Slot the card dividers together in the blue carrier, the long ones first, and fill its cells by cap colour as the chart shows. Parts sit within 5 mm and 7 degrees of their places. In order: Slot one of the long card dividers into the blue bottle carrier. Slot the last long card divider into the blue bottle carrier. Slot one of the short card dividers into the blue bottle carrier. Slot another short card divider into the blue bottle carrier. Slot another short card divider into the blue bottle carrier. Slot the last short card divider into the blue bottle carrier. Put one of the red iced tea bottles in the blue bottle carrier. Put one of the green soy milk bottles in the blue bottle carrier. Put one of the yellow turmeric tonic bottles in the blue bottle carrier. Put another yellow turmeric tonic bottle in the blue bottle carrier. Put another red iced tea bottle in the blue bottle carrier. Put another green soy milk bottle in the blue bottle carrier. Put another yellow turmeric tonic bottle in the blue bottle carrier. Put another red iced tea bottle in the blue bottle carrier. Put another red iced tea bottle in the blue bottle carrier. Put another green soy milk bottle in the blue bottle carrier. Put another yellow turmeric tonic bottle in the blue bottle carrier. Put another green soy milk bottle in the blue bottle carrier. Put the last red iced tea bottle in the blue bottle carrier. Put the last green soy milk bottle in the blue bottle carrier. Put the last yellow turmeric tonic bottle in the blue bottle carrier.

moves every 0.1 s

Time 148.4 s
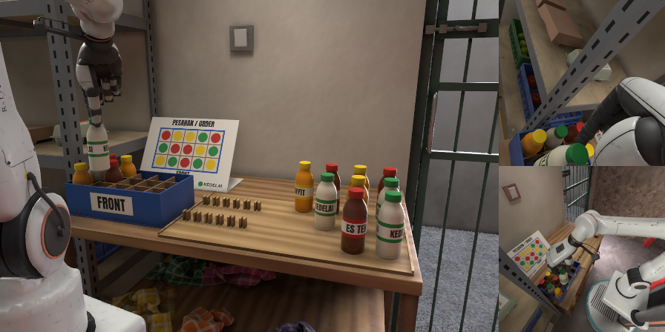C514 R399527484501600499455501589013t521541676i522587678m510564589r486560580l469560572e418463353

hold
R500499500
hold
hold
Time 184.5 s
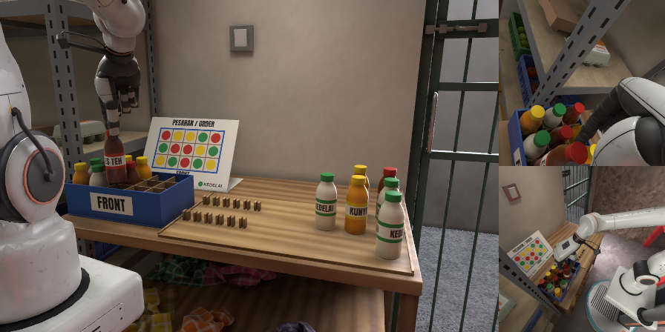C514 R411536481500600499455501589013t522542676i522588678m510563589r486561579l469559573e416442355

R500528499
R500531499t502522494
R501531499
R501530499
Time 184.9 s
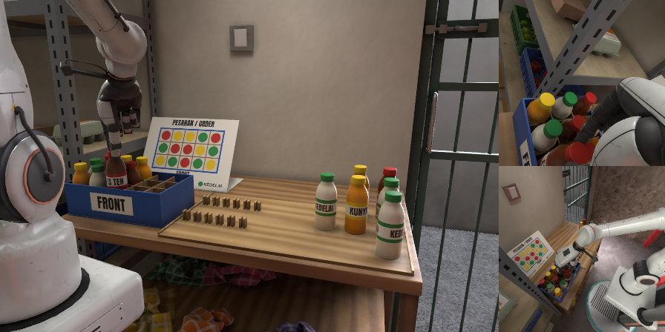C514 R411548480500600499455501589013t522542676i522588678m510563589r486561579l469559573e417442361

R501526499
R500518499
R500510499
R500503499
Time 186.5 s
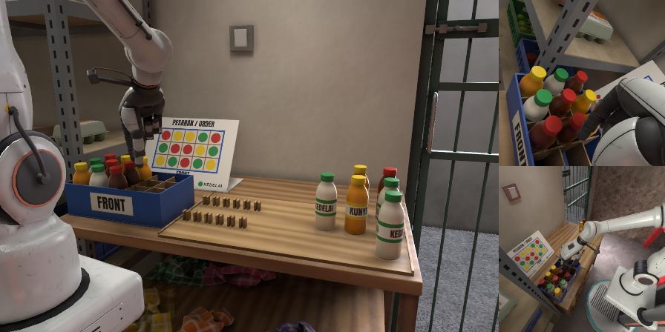C514 R429551477500600500455500589029t522531677i522602678m509563598r486558587l469556579e417442362

R556500490m499499508r500500505l501499505
R556500490m500499505r500500503
R555500490m500500503r500500503l500500503
R555500490
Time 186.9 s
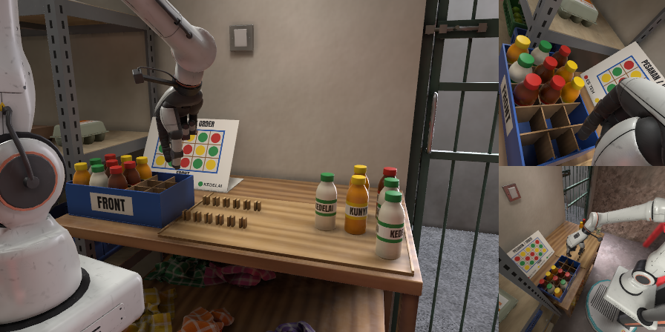C514 R452551473499600500455499589030t522531677i521603678m509561605r486558592l470555584e420442367

R555500490r500499502
R556500490
R555500490r500499501
R555500490
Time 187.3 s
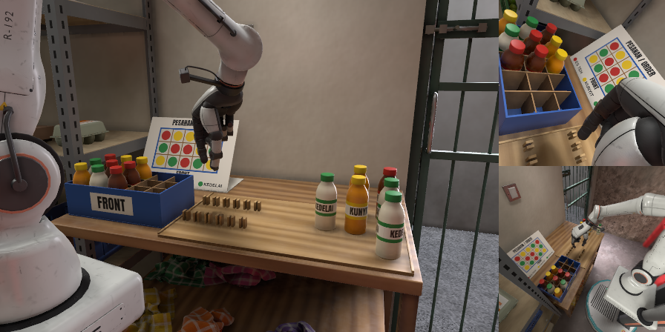C514 R473551469499600500455500589030t522531677i521603678m509561605r486557593l469555584e428443375

R554499490
R554499490
R554500490
R554500490
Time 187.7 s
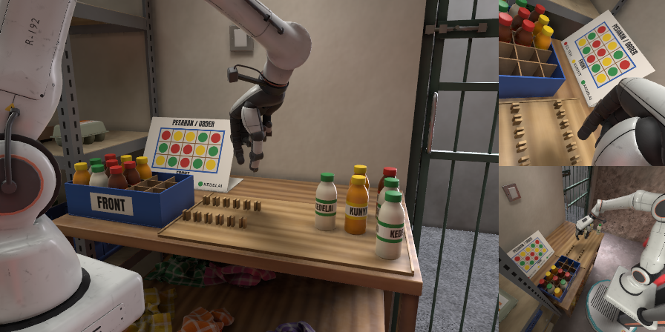C514 R500551464499600500455500589030t522531677i521603678m509562605r486557593l469555584e440447381

R555499490
R554499490
R554500491
R553500491
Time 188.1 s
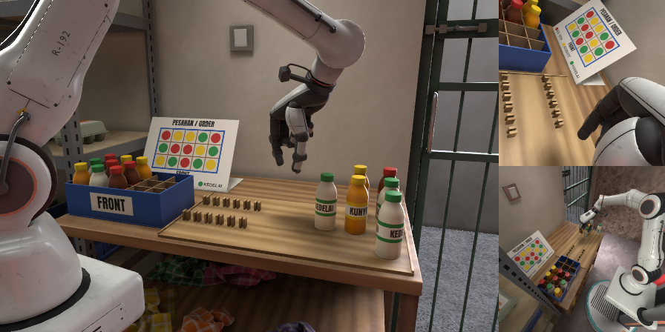C514 R521551460499600500455500589030t522531677i521603678m509562605r486557593l469555584e456454385

R552499491
R549499491
R536499493
R523499495
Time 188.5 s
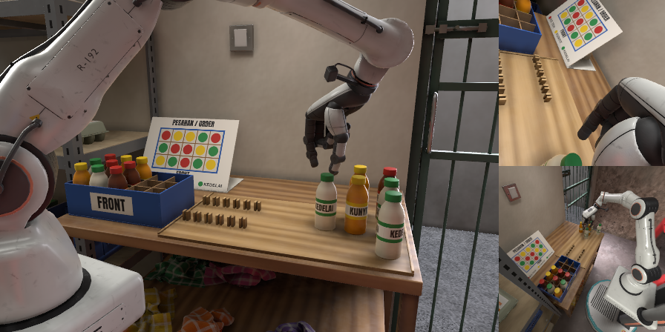C514 R543551456499600499455500589030t522531677i521603678m509562605r486557593l469555584e470463388

R510498498
R502499499
hold
hold
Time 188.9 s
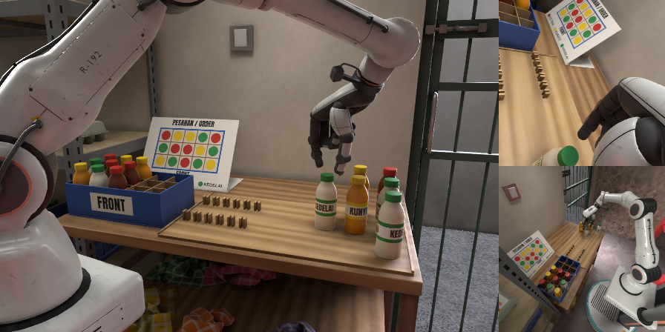C514 R545551456500600499455501589030t522531677i521603678m509562605r486557593l469555584e472465388

hold
hold
R498499500
R497498500
hold
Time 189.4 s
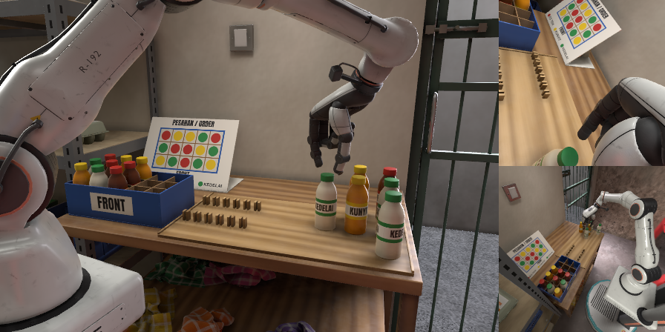C514 R545551456500600499455501589030t522531677i521603678m509562605r486557593l469555584e472465388

hold
hold
R499507499t500505500i500494500
R498513499
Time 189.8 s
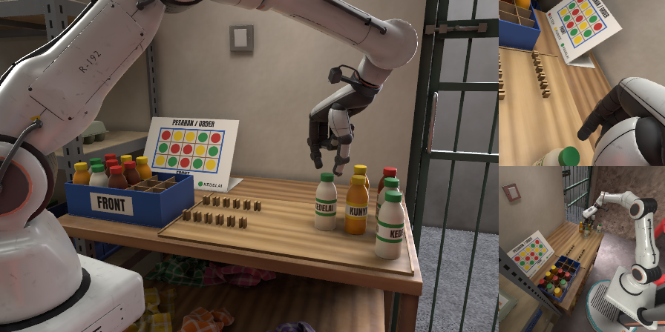C514 R545552456500600499455501589028t522532677i521602678m509562605r486557593l469555584e472465388

R499516499i500494500
R499513500t500504500i500494500
R499508499i500494500
Rt500504500i500493500
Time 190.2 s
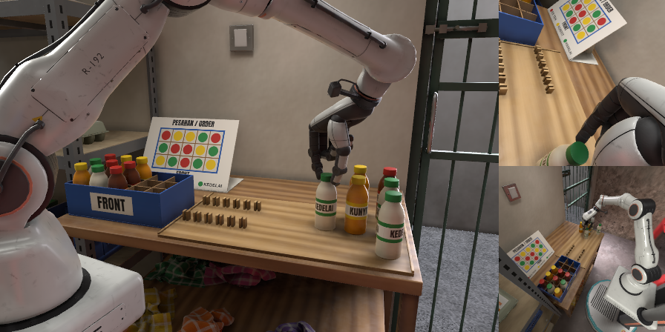C514 R544558456500600499455501589018t522538677i522593679m509562605r486557593l469555584e473466389

R499499499t499504500i500493500
Rt499504500i500493500
Rt499500500i500498499
Rt501508498i501490497m500500498r500500499l501500499
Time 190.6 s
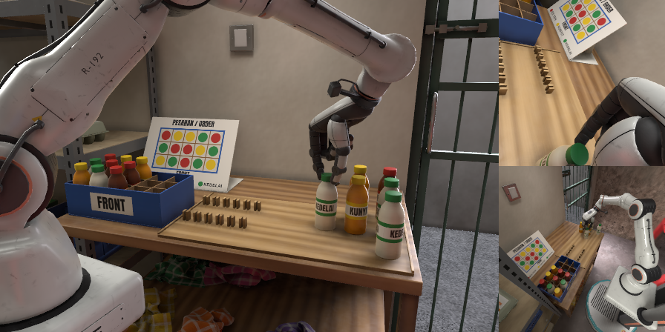C514 R544558456500600499455501589015t521539677i522589679m509562605r486557593l469555584e473466389

R499500499t502517495i503482494m500499495r500500496l501501496
R498499499t502524493i503477492m500500495
R496493500m500500495r500500496l501501496
R492485503m500500495r500500496l501501497
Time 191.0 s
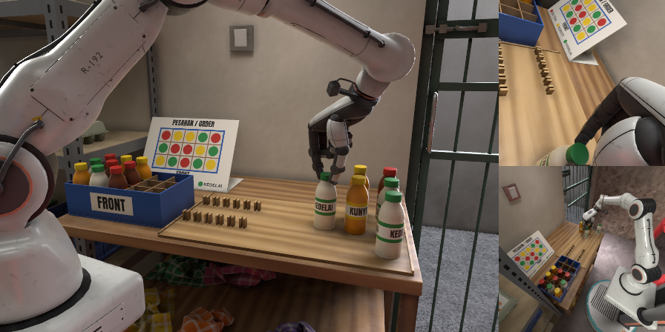C514 R544557456500600499455501589012t522541676i522588678m509562599r486557589l470557580e472465389

R477481509r500500496l501501497
R461481515m500500496r500501496l500501497
R451483519m500500496r500501496l500501497
R450484519
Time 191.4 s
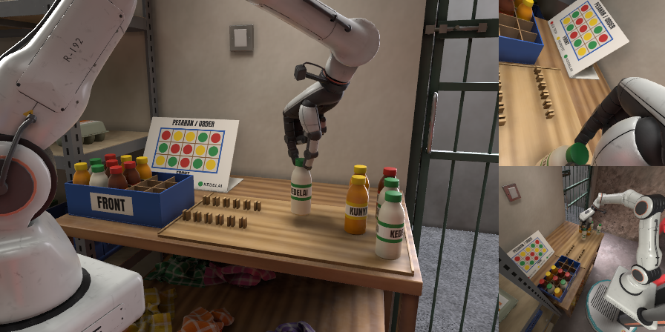C514 R527550464501600499455501589012t522541676i522588678m509562594r486558584l470558576e461457388

R451486519m500500496r499501496l500501497
R451486519
R450486520m500501497r499502498l500501498
R451485519
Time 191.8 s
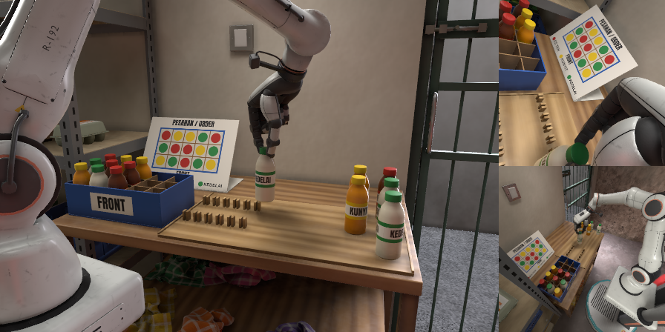C514 R506544473501600499455501589012t522541676i522588678m509563590r486559580l469559573e447450386

R451485519m500502498r500502499
R451486519
R451487519
R452486518
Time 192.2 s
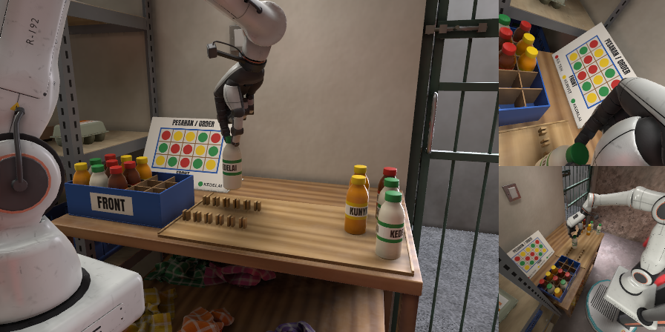C514 R487539481501600499455502589013t522541676i522588678m509564589r486560580l469559573e436446383

R452486518
R451486519
R451486519
R451486519
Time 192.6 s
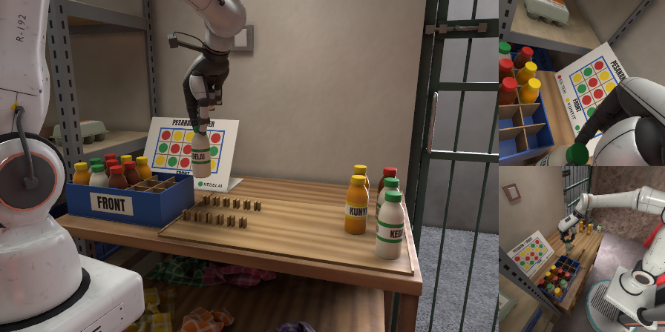C514 R465534490501600499455502589013t522541676i522588678m509564589r486560580l469559573e428444380

R452486519
R452486519
R453486518
R456488517
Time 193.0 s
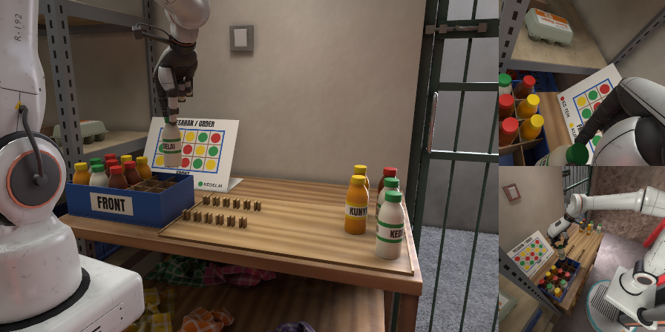C514 R442528499501600499455502589013t522541676i522588678m509564589r486560580l469559573e424443378

R466493513
R480498508
R492499503
hold
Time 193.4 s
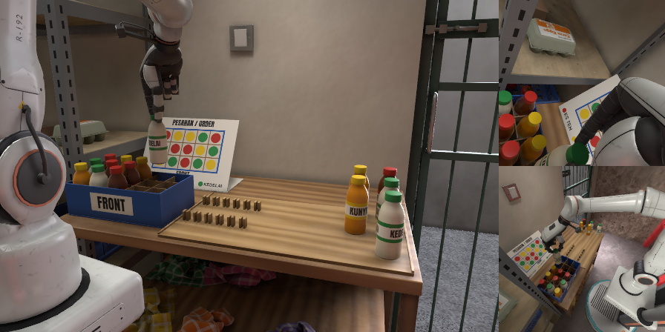C514 R434527503501600499455501589013t522541676i522588678m509564589r486560580l469559573e422444379

hold
R501499498501500500500
hold
hold
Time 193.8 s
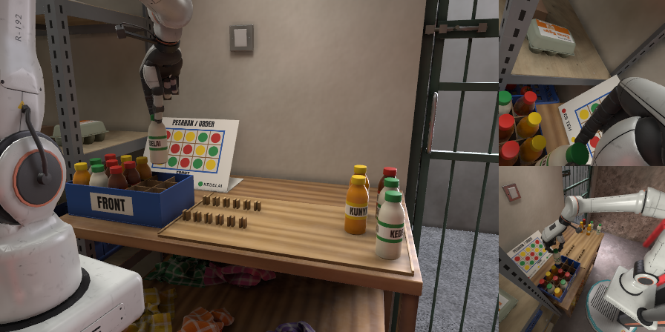C514 R434527503501600500455500589013t522541676i522588678m509564589r486560580l469559573e422443378

R501498499
hold
R500502499
R499509499
R499517500
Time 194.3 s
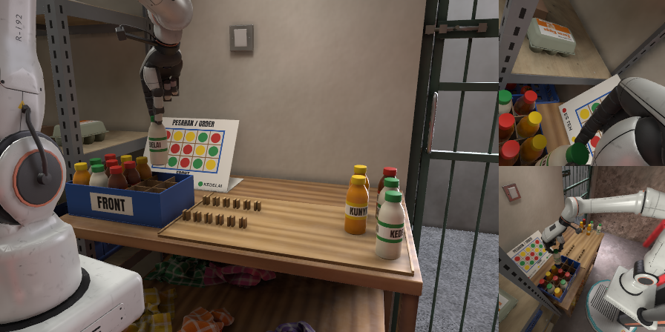C514 R434529503501600500455501589013t522541676i522588678m509564589r486560580l469559573e422444379

R499522500
R500525500
R500527499500500500500
R500529499
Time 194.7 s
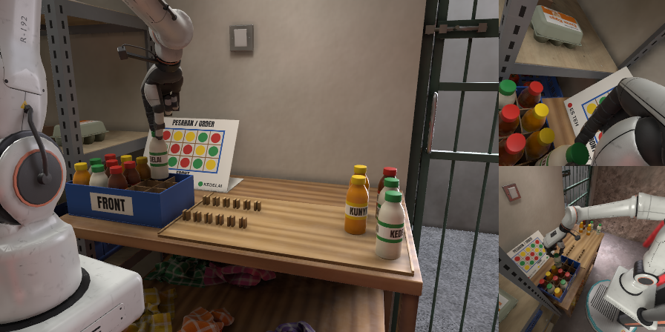C514 R434541503501600499455501589013t522541676i522588678m509564589r486560580l469559573e423444382

R500532498
R500531498
R500528499
R500522499
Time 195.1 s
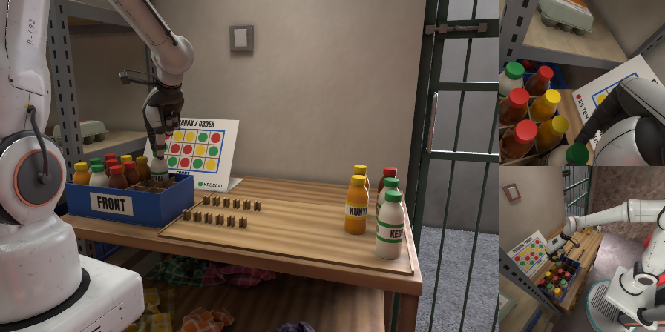C514 R433555503501600499455501589013t522541676i522588678m509564589r486560580l469559573e425446387

R500513499
R500506498
R500501498
hold
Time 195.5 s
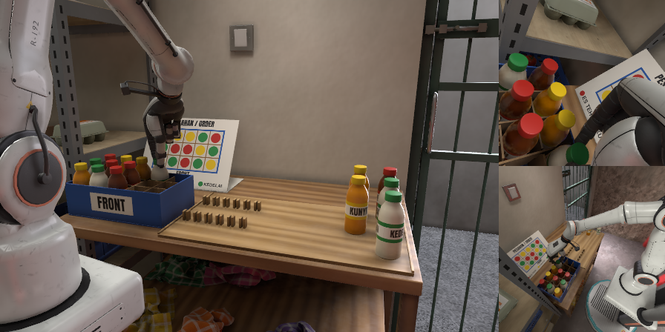C514 R433559503501600499455501589013t522541676i522588678m509564589r486560580l469559573e425446389

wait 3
R501499499
R502499498
hold
hold
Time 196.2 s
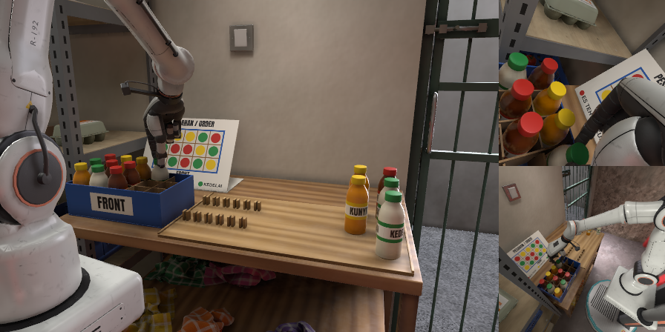C514 R434559503501600500455501589013t522541676i522588678m509564589r486560580l469559573e425446389

hold
Rt501511497i502488497
R500498499t500499500i500499500
Ri500501500
R500496499t500499500i500501500
R501490499t500499500i500502500
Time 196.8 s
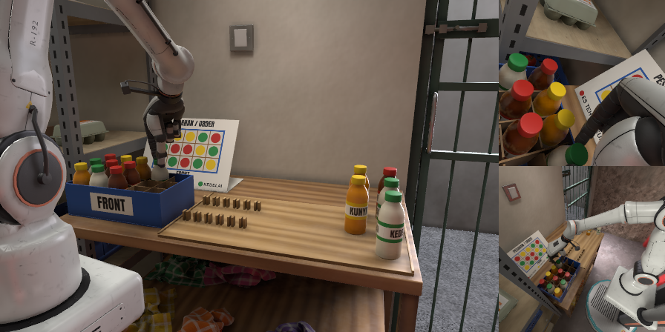C514 R434559503501600499455501589016t522539676i522590679m509564589r486560580l469559573e425446388

R504484498t500498500i500502500
R518484492t500492500i500511499m500497504r500499502l501498503
R533487485t500491500i500511499m500499505r500497509l500498504
R544492481t500494500m500498511l501497508
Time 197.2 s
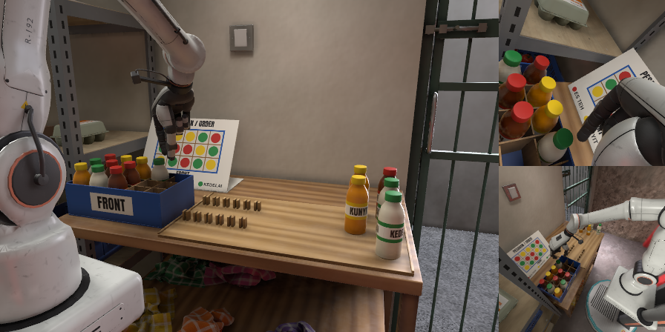C514 R444552499501600500455500589029t522531676i522601678m509563593r486558586l469557576e426445385

R547497480m500499510r500499504
R549500480m499500509r500500503l500500504
R549500480m499500505r500500503l500500503
R548499480
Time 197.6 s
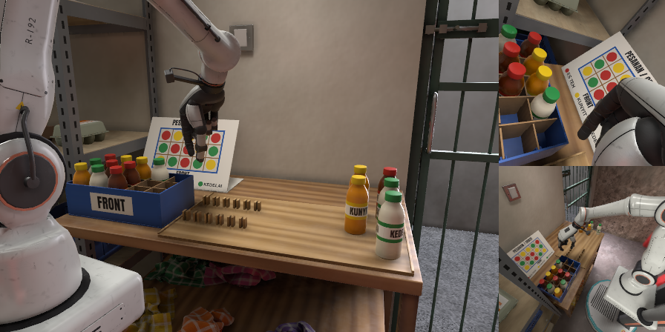C514 R464551490500600500455500589030t522530676i522603678m509561604r486557591l469556582e430445384

R549499479m500500502r500500503l501500502
R549500479r500500503l501500502
R548500480
R548500480
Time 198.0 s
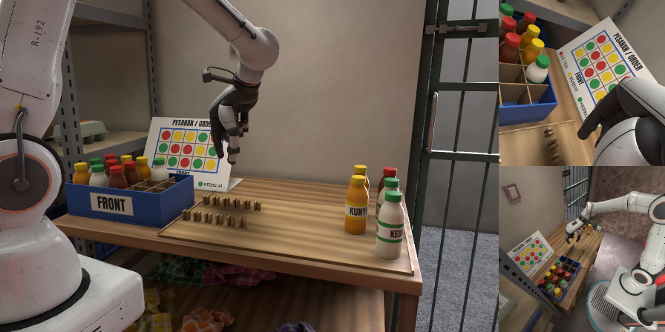C514 R486551482500600500455500589030t522530676i522603678m509561605r486557594l470556585e437447385

R548500480
R549500480
R549499480
R548499480
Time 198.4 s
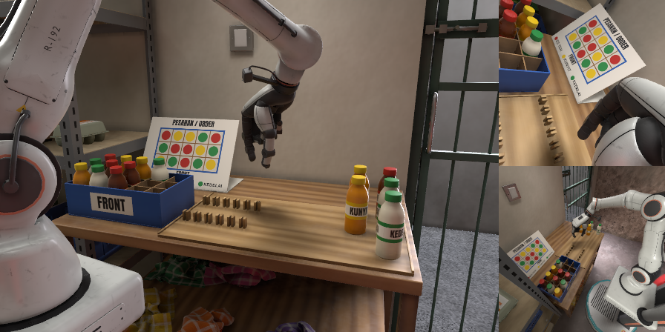C514 R507551473500600500455500589030t522530676i522603678m509561605r486557594l470556585e447450387

R547499480
R547499480
R548499480
R547499481
